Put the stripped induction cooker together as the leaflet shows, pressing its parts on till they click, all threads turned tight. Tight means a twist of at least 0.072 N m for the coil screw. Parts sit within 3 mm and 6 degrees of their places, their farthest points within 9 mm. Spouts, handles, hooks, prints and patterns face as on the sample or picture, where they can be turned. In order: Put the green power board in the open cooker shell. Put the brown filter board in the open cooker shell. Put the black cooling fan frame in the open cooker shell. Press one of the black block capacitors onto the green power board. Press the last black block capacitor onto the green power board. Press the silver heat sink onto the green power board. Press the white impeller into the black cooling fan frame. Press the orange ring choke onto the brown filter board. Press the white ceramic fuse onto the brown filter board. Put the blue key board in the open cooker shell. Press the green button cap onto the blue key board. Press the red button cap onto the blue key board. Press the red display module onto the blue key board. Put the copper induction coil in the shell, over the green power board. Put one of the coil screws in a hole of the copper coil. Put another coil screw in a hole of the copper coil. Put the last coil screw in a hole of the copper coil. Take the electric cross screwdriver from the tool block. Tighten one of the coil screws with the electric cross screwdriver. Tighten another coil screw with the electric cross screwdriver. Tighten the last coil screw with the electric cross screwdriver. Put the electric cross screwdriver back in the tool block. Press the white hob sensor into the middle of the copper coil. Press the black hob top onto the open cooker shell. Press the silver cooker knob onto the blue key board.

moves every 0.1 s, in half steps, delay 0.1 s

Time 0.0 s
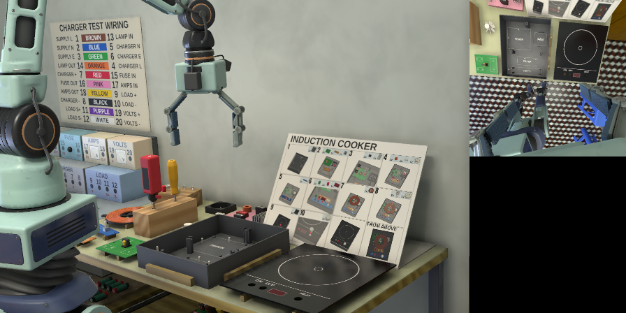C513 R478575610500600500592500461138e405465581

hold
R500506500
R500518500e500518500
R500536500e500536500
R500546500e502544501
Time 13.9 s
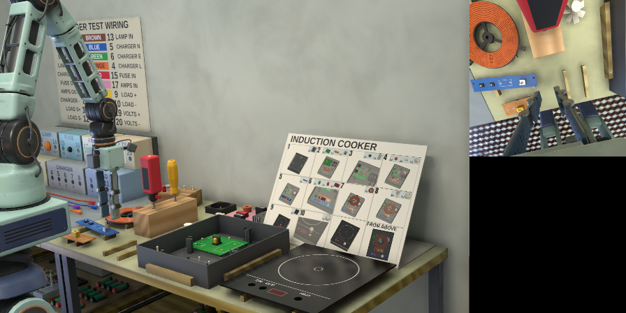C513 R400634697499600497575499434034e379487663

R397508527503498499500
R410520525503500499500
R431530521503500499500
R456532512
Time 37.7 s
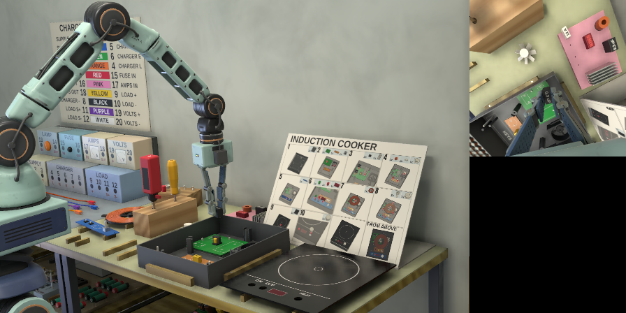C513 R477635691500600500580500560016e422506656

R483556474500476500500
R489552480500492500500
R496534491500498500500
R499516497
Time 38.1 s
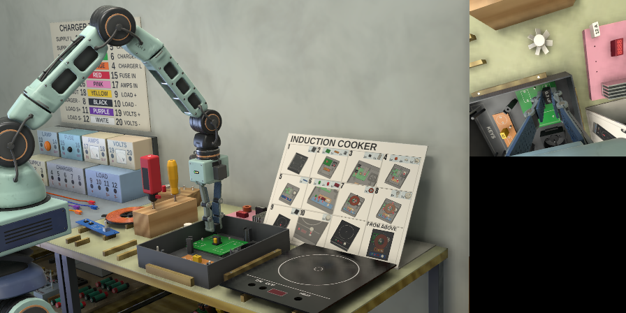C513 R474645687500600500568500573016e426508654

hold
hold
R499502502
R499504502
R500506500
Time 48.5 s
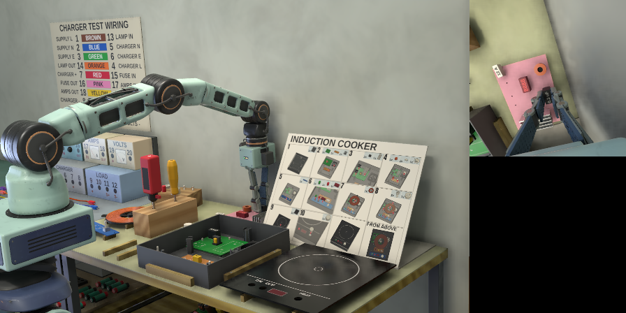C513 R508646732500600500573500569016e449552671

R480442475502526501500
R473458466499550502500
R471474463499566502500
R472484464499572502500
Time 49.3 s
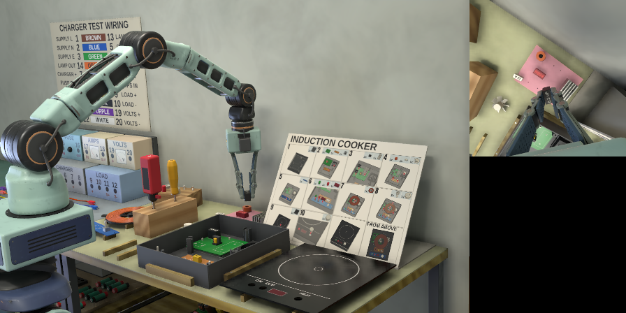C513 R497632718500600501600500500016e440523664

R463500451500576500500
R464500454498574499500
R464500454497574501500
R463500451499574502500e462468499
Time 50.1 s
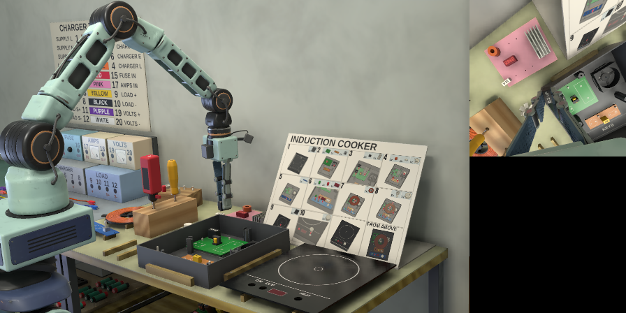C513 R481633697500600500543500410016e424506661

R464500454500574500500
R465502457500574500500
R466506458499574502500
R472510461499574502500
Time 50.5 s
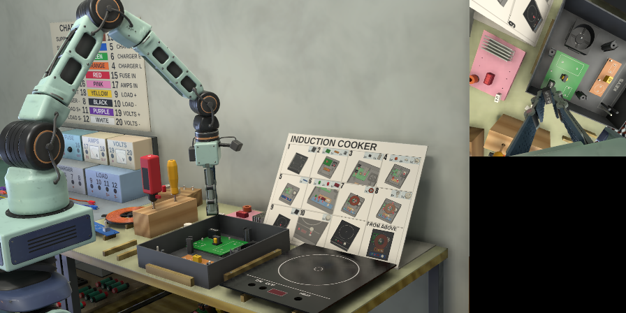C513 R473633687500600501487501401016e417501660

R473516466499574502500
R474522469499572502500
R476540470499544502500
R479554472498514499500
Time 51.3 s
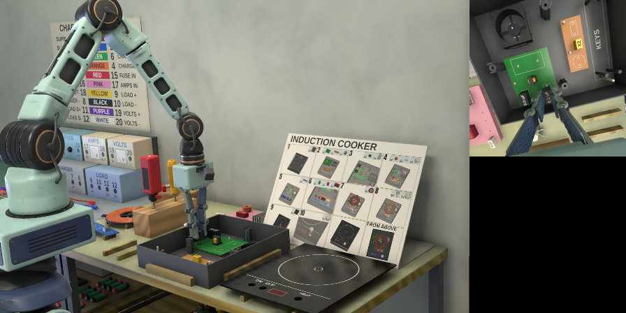C513 R464646675499600500432500427016e417503663

hold
hold
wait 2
R501502498
R501504498
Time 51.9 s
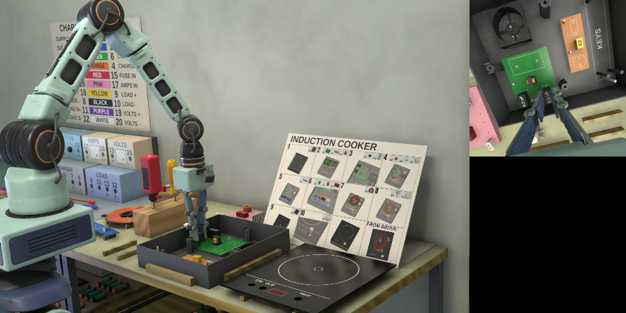C513 R464646675499600500432500427016e417503663

R500506500
R500508500
R500510500
R500510500
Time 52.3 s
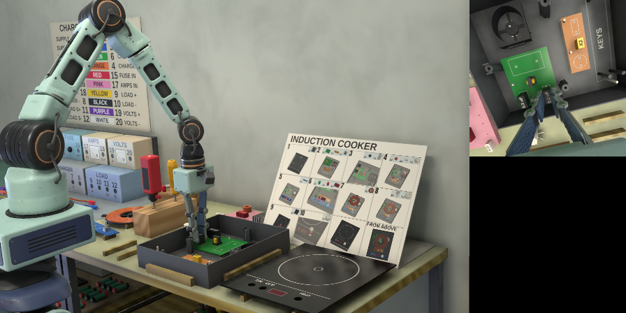C513 R464648675499600500432500427016e418504663

hold
hold
R500510500
R500518500
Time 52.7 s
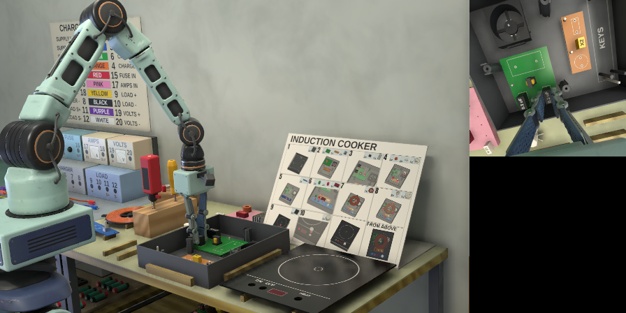C513 R464649675499600500432500427016e419505664

R500526500
R500530500
R500530500
hold
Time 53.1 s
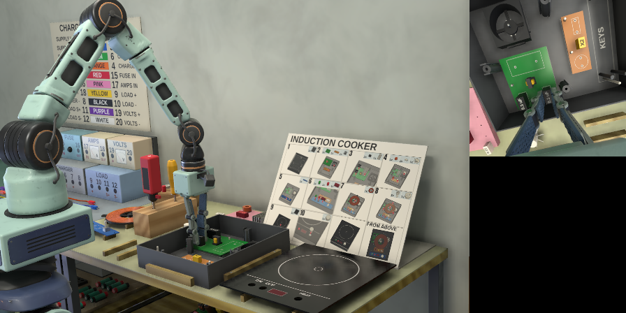C513 R464649675499600500432500427016e420505664

hold
R500532500
R500534500
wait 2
R500518500500500500500
R500506500
R500502500
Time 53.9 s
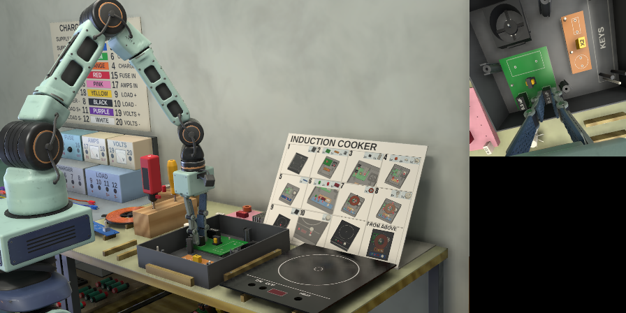C513 R464649675499600500432500427016e419505664

R500502500501500498510
R500502500501500498509
hold
hold
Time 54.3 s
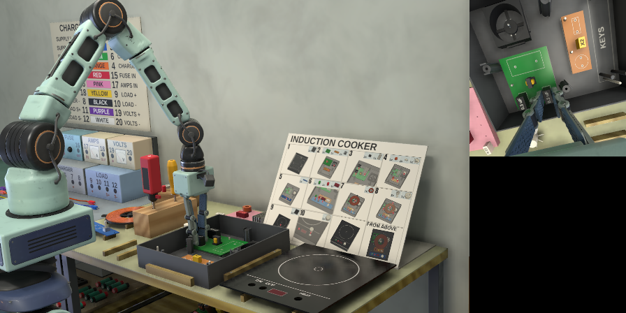C513 R464649675500600500432500426025e419505664

hold
hold
R500488500
R502474501
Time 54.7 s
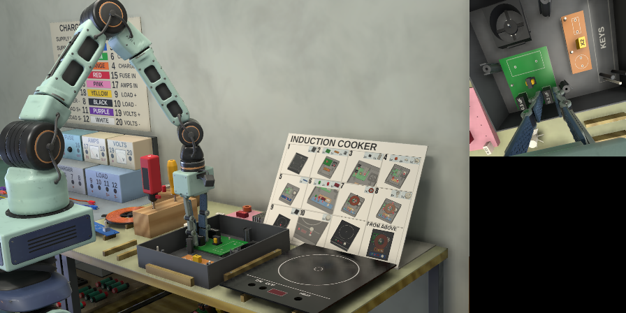C513 R464649675500600500432500427026e419505664

R509452508
R521436519
R544438539495502497500
R567456556491504492540
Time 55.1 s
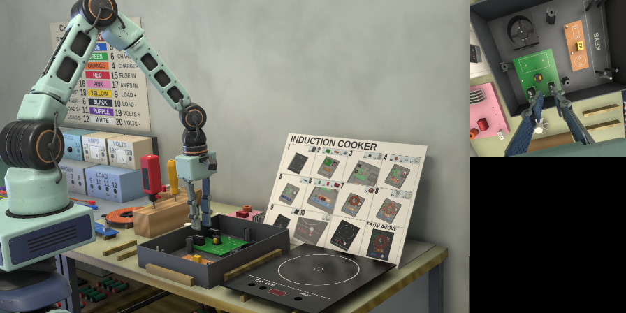C513 R468637678500600500432500427025e414500661

R581478569489504491540
R584494571492504491540
R586500572492504491540
R586502572492502491540
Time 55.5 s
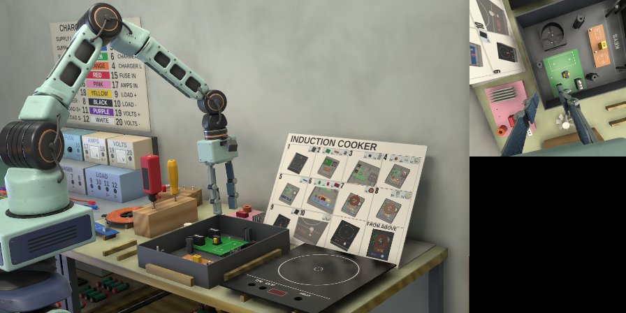C513 R487633694507599492429499429061e416512674

R586504572493502489527
R583508568493504489500
R576520561494504490500
R559532550496502491500
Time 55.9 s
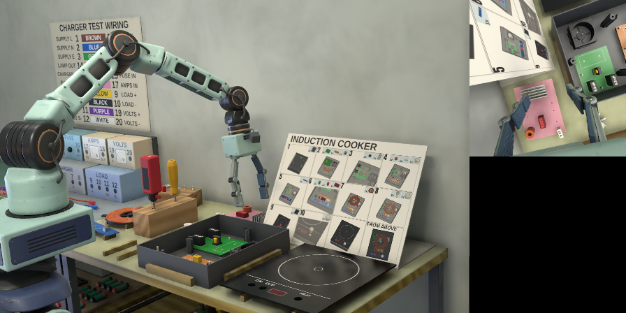C513 R503634707512598485428498431088e423526681

R537532532
R514526515
R505516503
hold
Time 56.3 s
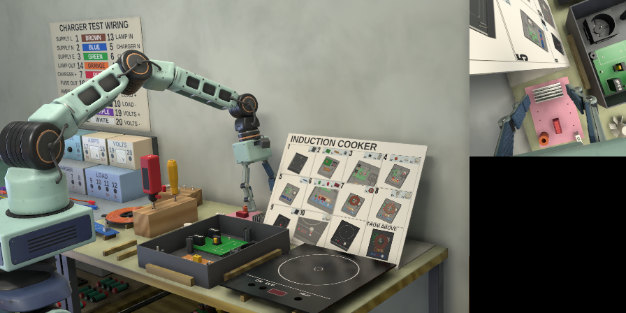C513 R510640713515597483427500432088e429539684

hold
hold
hold
hold
R499506502
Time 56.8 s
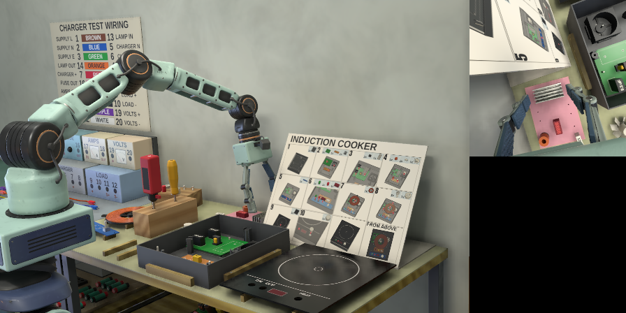C513 R510641713515598484427500431088e429539684

R499516502
R500528500
R503532499
R500528500
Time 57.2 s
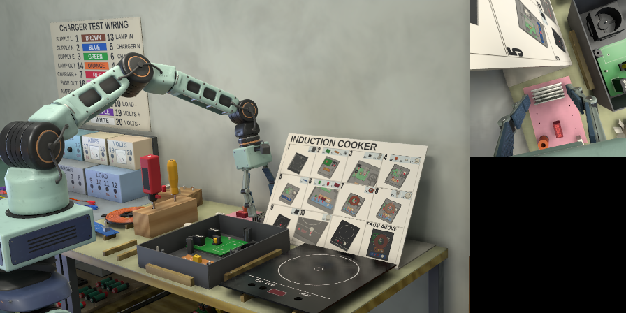C513 R510645713515598484427500431088e429541685

R500520500
hold
hold
R500500500500500500477
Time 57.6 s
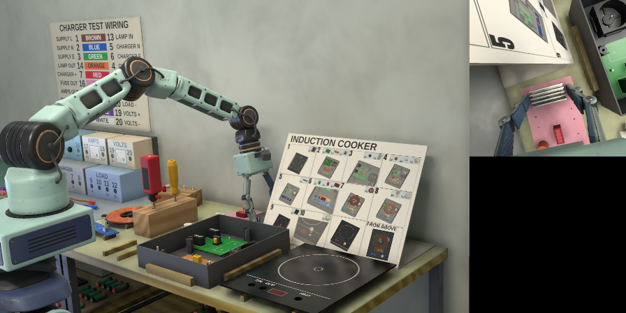C513 R510648713515598484427500431088e430543685

R500500500
hold
hold
hold
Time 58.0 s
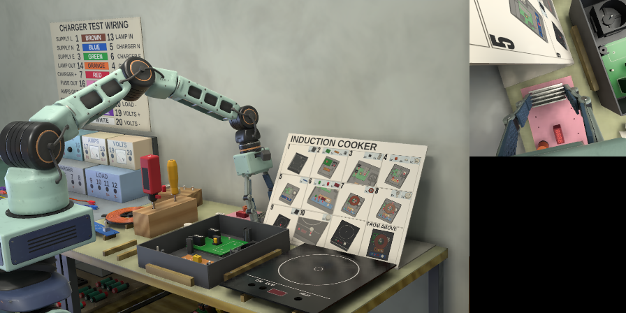C513 R510648713515598484427500431075e430543685

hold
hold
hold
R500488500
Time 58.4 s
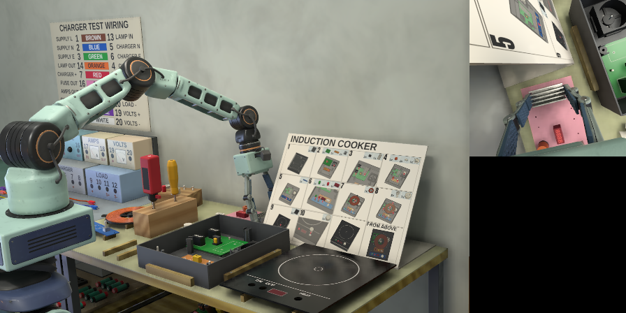C513 R510648713515598484427500431075e430543685

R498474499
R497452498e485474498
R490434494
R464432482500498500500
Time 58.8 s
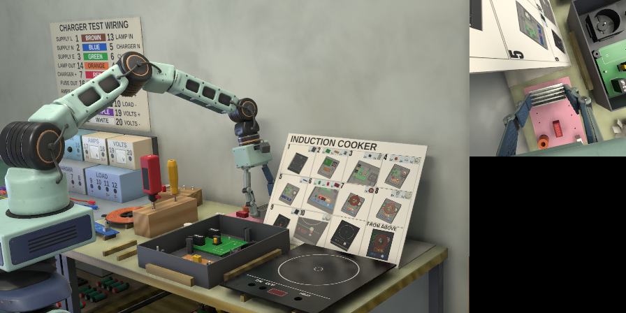C513 R510641713516598484427500431076e428540685

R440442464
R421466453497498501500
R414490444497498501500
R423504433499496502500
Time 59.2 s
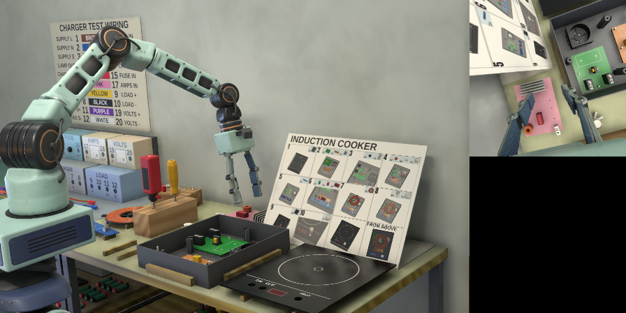C513 R494631703517597485429501430065e413519681

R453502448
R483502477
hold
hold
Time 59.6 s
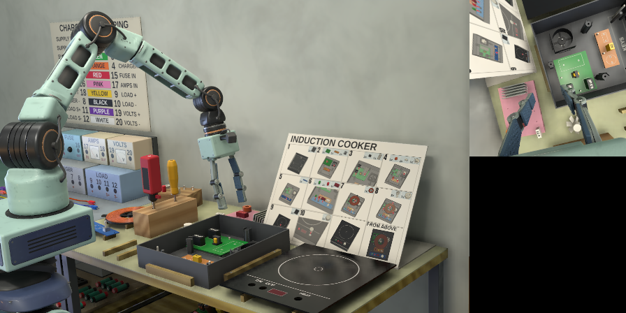C513 R487631696516598485430501429065e409513678

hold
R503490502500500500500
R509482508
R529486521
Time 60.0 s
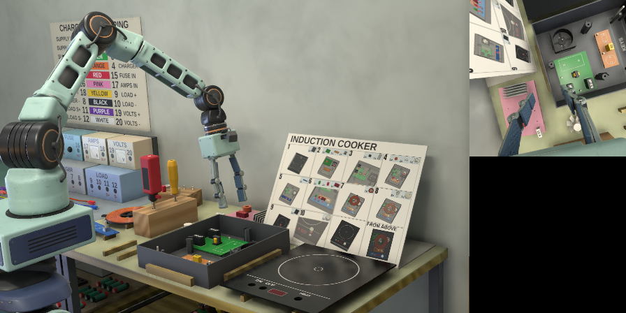C513 R488630697516598485430501429065e409514678

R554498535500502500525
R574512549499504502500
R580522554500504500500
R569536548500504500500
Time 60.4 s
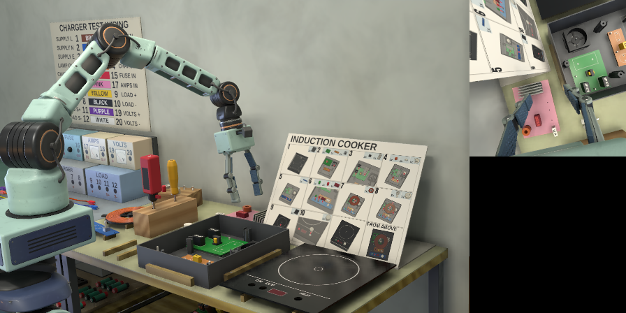C513 R500630705515598484428500430085e417521681

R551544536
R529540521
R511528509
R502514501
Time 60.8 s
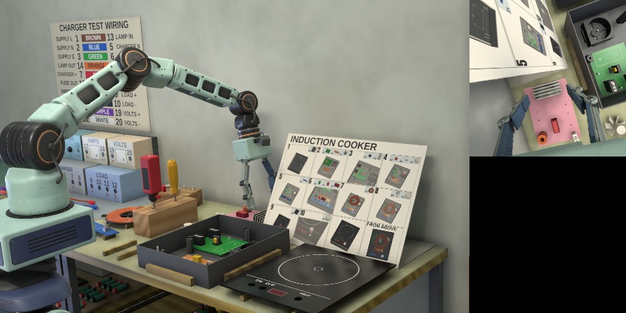C513 R510638712514598483427499431090e428537684

R500506500501500498500
hold
hold
R503506499
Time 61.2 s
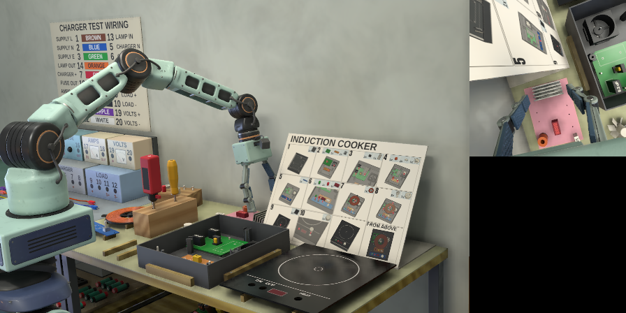C513 R510640712515598484427500431090e428538684

R503516499
R504526498
R504532498
R502528497
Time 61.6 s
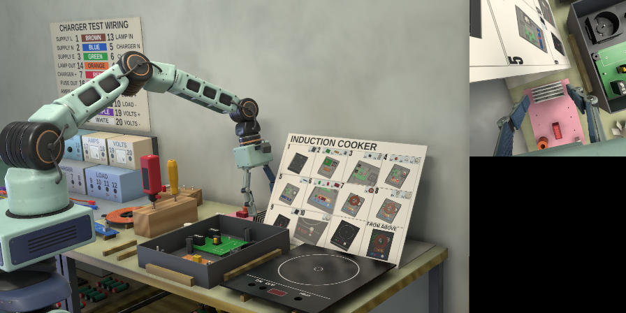C513 R511644711515598484427500431090e429540684

R500520500
R500510500
hold
hold
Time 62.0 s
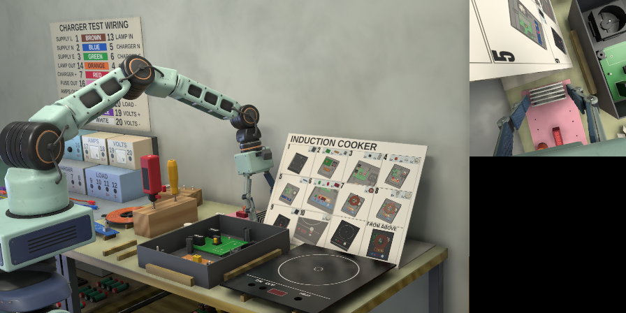C513 R511647711515598484427500431090e430542685

R500498500501502498475
hold
R500500500500500500500
hold
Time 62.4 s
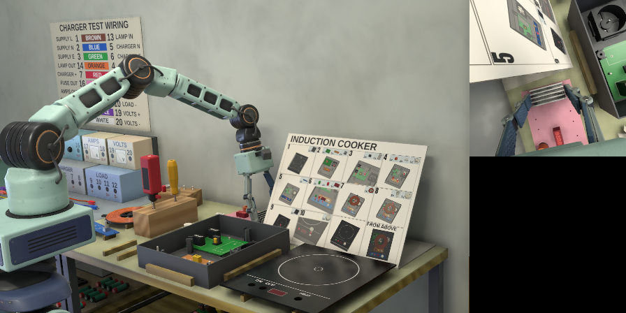C513 R511647711516597484427501432076e430542685

hold
hold
hold
hold
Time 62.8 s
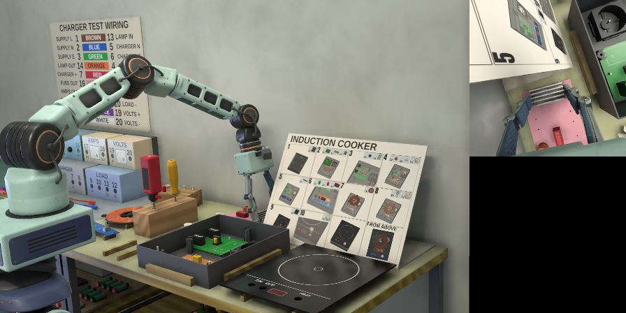C513 R511647711516597484427501432075e430542685

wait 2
R498490499
R497478498
R490454497
R480436491498500499500
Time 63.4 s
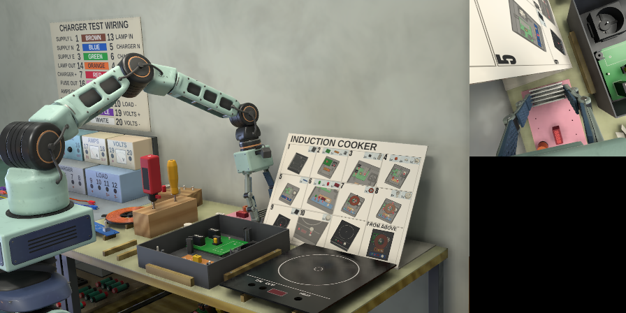C513 R511645711515598484427500432075e429540684

R456436477496498495500
R431450463491496492500
R416468454490496490500
R417484448488498489500
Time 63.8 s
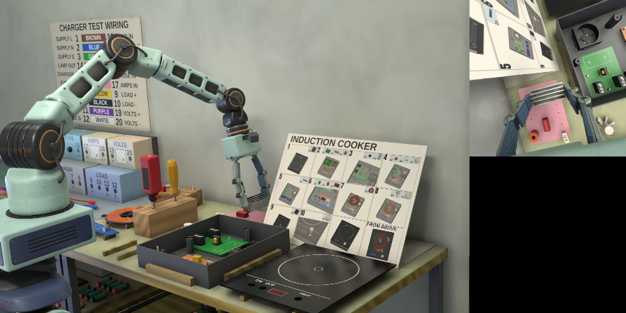C513 R501633706519596482428501430075e417526684

R428492432487498490500
R444494416487496490500
R466496402489496491500
R484500399489498491500
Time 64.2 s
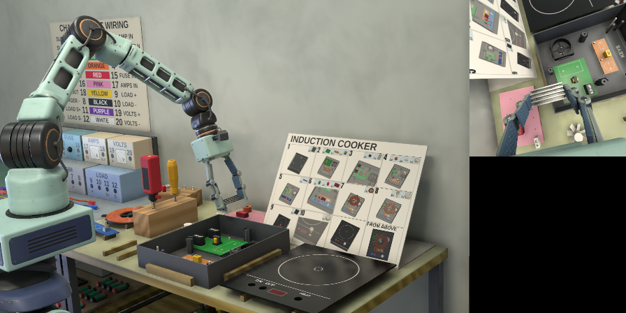C513 R486631692528593475431502428075e400515682

R493520404489498491500
R497542420491498492500
R497558448493500496500
R499566474
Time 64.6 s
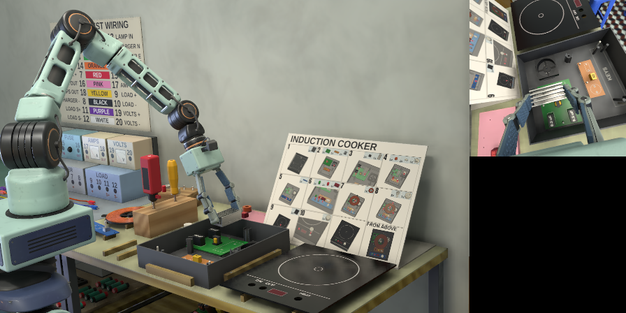C513 R483635672535589470432501426075e396513682

R499552493498500499500
R499532497
R500512500
hold
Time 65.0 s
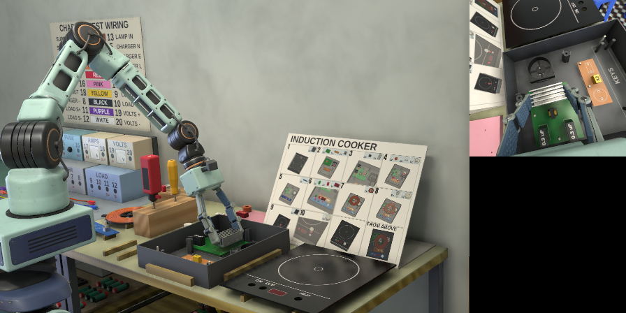C513 R483646668535588468432500427075e399520686

hold
hold
hold
R500502500
R500504500
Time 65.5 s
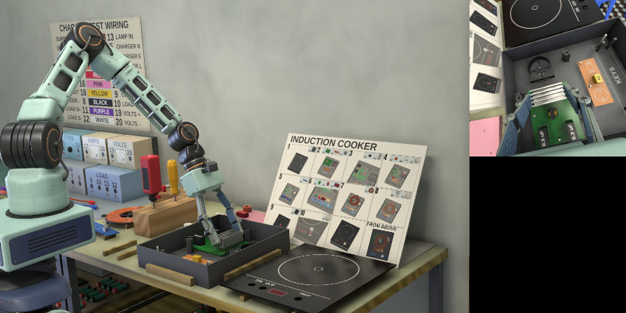C513 R483647668535588468432500426075e399520686

R500508500
R500508500
R500508500
R500508500
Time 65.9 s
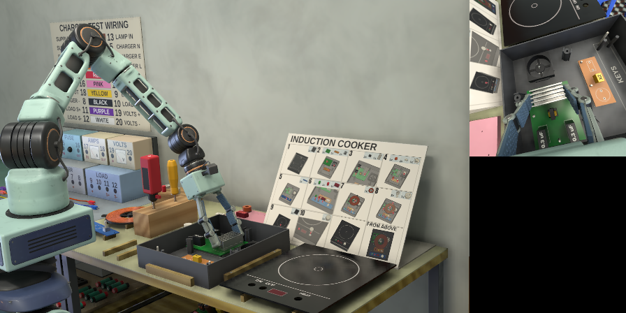C513 R483648668535588468432500426075e400521687

hold
hold
R501510498
R502516497
R504524498
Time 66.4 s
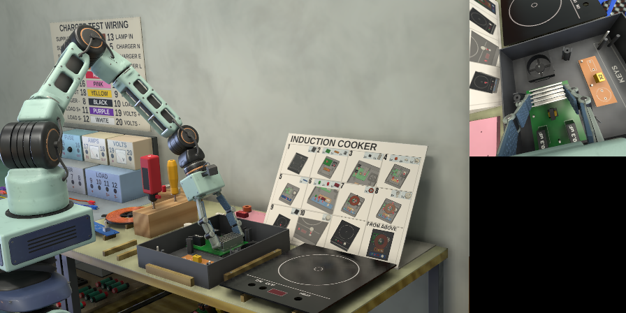C513 R483649668536588468432501427075e400522687

R505528496
R505530496
hold
hold
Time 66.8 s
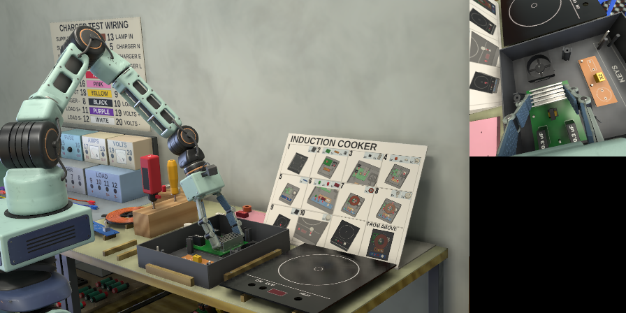C513 R483649668536588468432501427075e400522688

hold
hold
R505530496
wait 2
R504516498
R500506500
R500502500
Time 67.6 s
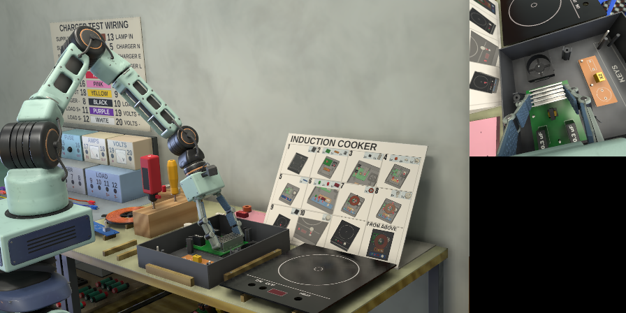C513 R483649668536588468432501427075e400522688

R500502500501500503510
R500502500501500503508
hold
hold
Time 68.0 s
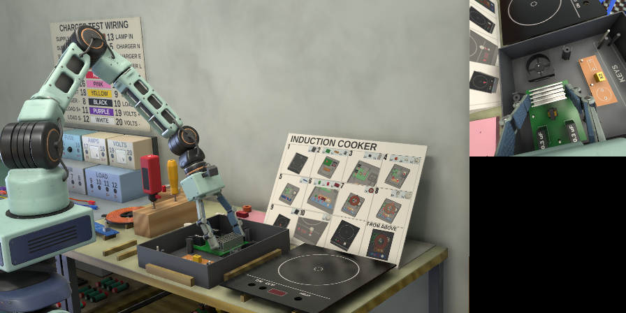C513 R483649668535588468432500427083e400522687

hold
hold
R500490500
R500476500
R495452504
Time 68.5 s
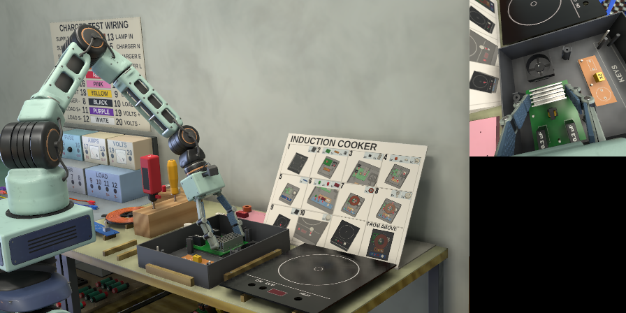C513 R483648668535588468432500427083e400521687

R490434513499496502500
R480440528497482510500
R473458540495466520460
R469474547493450528460
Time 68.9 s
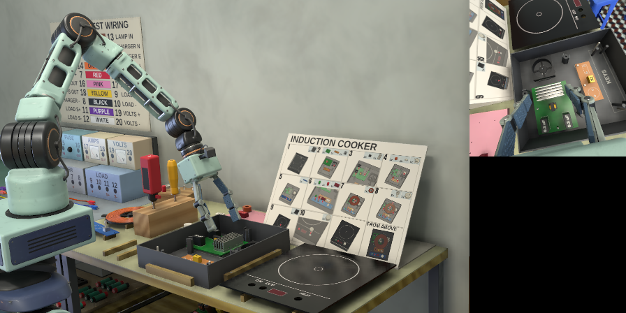C513 R481636672534589470437498423083e395512682

R469488547493440533460
R466498552496438532464
R461504556498438531500
R458506561500436528500
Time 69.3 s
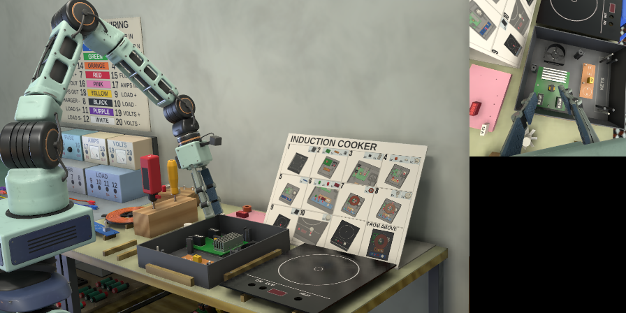C513 R474633682524595478476484404047e400504672

R457508563503432527500
R459510560506432526500
R462510554507434525500
R465512549508434523500
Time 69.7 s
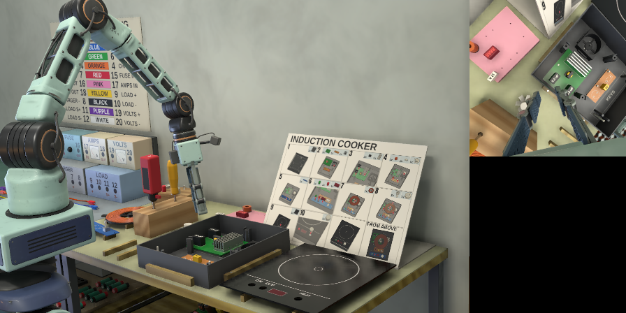C513 R464634696513599489529485405037e408502666

R467516546510436519500
R471524543510450515500
R474530538507468508500
R481532526504484505500
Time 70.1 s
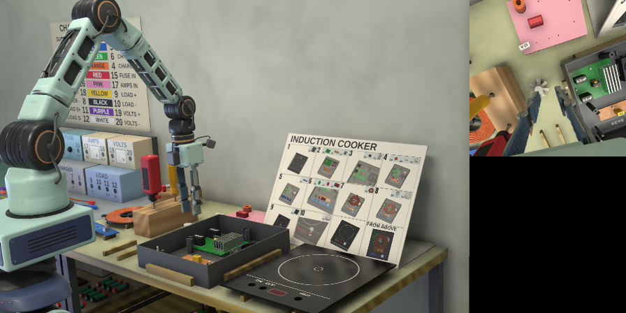C513 R457638706502600498568497427037e416503663

R490528513
R498516503
hold
hold
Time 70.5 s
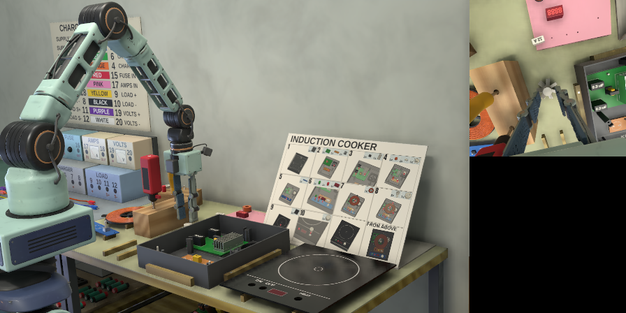C513 R455643710500600500574500432037e418506666

hold
R500512500
R500522500
R500526500
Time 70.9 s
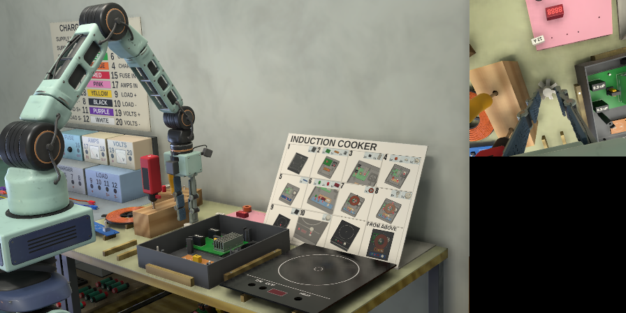C513 R455645710500600500573500432038e419507666

R500524500
R500514500
R500504500
hold
